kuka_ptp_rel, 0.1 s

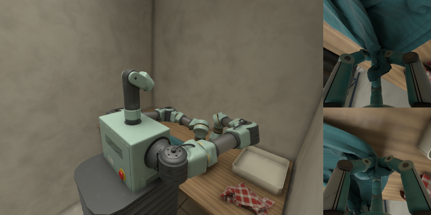R joints 96 18 -108 77 -108 90 -44, 577 -96 902, 0 0 -100, -28 -96 0, 2, tips 0 -10 143, 7 3 143, -8 4 143. L joints 81 1 -87 100 -138 116 44, 395 -88 902, 0 0 -100, 96 -28 0, 3, tips 0 12 144, 6 -6 142, -4 -5 141. Torso joints 354. Base. Camera -254 -488 1531, 62 70 -36, 75 -66 2

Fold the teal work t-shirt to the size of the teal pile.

R: PTP_REL {A1 1.21, A2 -0.26, A3 0.25, A4 0.01, A5 0.51, A6 1.11, A7 -0.14}
R: GRIP(16.4)
L: PTP_REL {A1 1.37, A2 0.64, A3 0.81, A4 0.89, A5 1.11, A6 0.80, A7 -0.32}
L: GRIP(12.0)
